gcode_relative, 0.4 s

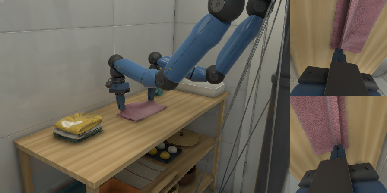R 563 -94 47, 9 0 -100, 100 0 9, 5. L 585 136 53, -14 0 -99, -99 0 14, 3. Base. Camera -243 1119 526, 54 -78 -31, -82 -58 2

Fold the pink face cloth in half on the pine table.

T1 G91 G1 X5.6 Y-1.1 Z-11.8 A0.0 B2.0 C0.4 S6.7
T2 G91 G1 X7.3 Y-0.2 Z-12.5 A-0.1 B3.8 C0.0 S0.0
